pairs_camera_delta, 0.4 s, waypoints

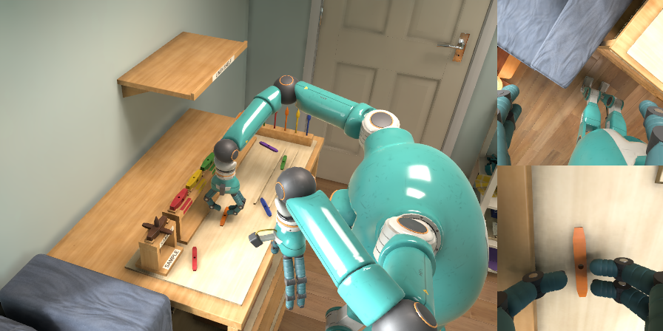R -77 148 1547, -5 81 58, 98 15 -14, 21, tips 0 -21 129, 12 17 130, -12 17 130. L 76 227 1007, -4 81 59, -23 -58 78, 126, tips 0 75 145, 12 -74 147, -12 -74 147. Base. Camera 1063, 4 -81 -59

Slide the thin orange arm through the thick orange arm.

R: position x=+0 y=+8 z=+6 rotation rx=+0.0 ry=+0.1 rz=+0.1 grip=+1 thumb thumb_x=+0 thumb_y=+2 thumb_z=+0 index index_x=+0 index_y=+2 index_z=+0 middle middle_x=+0 middle_y=+2 middle_z=+1 | L: position x=+0 y=+0 z=+0 | base forward=+0 left=+0 turn_left=+0.0
